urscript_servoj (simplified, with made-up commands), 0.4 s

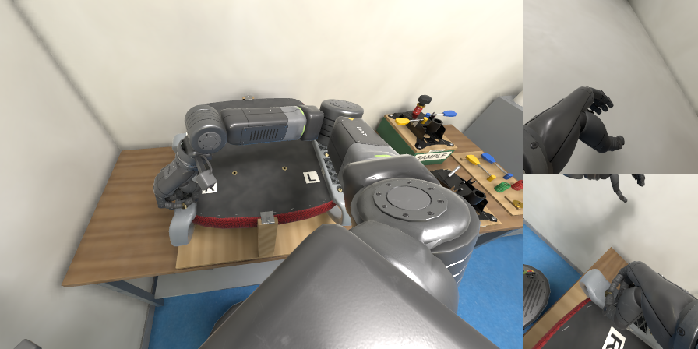R joints 66 49 -68 122 76 -66 4, 374 -94 268, -3 -3 -100, 43 90 -4, 0, tips 17 35 107, 18 56 109, 6 44 68, -10 42 60, -22 40 55. L joints -15 26 -1 131 -62 -22 96, 446 278 352, 95 -8 -29, -30 -23 -93, 60, tips 15 -9 124, 21 -84 125, 4 -84 125, -13 -85 121, -28 -87 109. Torso joints 362. Base. Head -43 50. Camera 49 -52 710, 47 -44 -77, -68 -73 0
right: servoj([1.1476, 0.8564, -1.1876, 2.1285, 1.3279, -1.1546, 0.0772])
right: rq_move(255)
right: set_thumb([0.017, 0.035, 0.107])
right: set_index([0.018, 0.056, 0.109])
right: set_middle([0.006, 0.044, 0.068])
right: set_ring([-0.010, 0.042, 0.060])
right: set_little([-0.022, 0.040, 0.055])
left: servoj([-0.2600, 0.4621, -0.0176, 2.2845, -1.0771, -0.3889, 1.6714])
left: rq_move(95)
left: set_thumb([0.015, -0.009, 0.124])
left: set_index([0.021, -0.084, 0.125])
left: set_middle([0.004, -0.084, 0.125])
left: set_ring([-0.013, -0.085, 0.121])
left: set_little([-0.028, -0.087, 0.109])
set_torso([0.362])
set_base([0.000, 0.000, 0.0000])
set_head([-0.7488, 0.8730])

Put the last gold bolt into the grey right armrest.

right: servoj([1.1472, 0.8565, -1.1883, 2.1281, 1.3271, -1.1545, 0.0769])
right: rq_move(243)
right: set_thumb([0.017, 0.031, 0.107])
right: set_index([0.018, 0.060, 0.109])
right: set_little([-0.021, 0.040, 0.055])
left: rq_move(96)
left: set_thumb([0.016, -0.010, 0.124])
left: set_middle([0.004, -0.085, 0.125])
set_base([0.000, 0.000, -0.0003])
